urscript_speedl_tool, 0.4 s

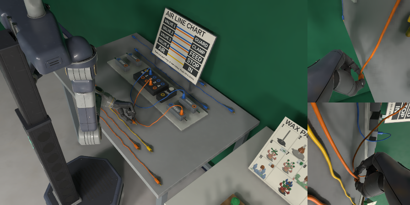R -102 1104 991, 47 63 -62, 80 0 60, 0, tips 8 38 122, 23 57 125, 6 44 67, -9 40 60, -21 40 54. L -517 1093 1536, -46 64 62, -80 0 -60, 2, tips 15 -35 123, 16 -60 124, 7 -45 62, -10 -42 56, -22 -42 51. Base. Camera 1980, 1 70 72, 100 -1 0

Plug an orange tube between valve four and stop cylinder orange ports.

speedl(in_tool([-0.084, 0.017, -0.105, 0.00, 0.45, 0.03]), a=5) # right
rq_move(255) # right
set_thumb([-0.005, -0.034, 0.014]) # right
set_index([-0.006, 0.030, 0.015]) # right
set_middle([0.000, 0.001, -0.007]) # right
set_ring([-0.001, 0.001, -0.006]) # right
set_little([-0.001, 0.003, -0.006]) # right
speedl(in_tool([-0.090, -0.036, -0.167, 0.00, 0.60, 0.03]), a=5) # left
rq_move(255) # left
set_thumb([0.000, -0.003, -0.001]) # left
set_index([0.000, 0.000, 0.000]) # left
set_middle([0.000, 0.000, 0.000]) # left
set_ring([0.000, 0.000, 0.000]) # left
set_little([0.000, 0.000, 0.000]) # left
set_base([0.000, 0.000, 0.000])
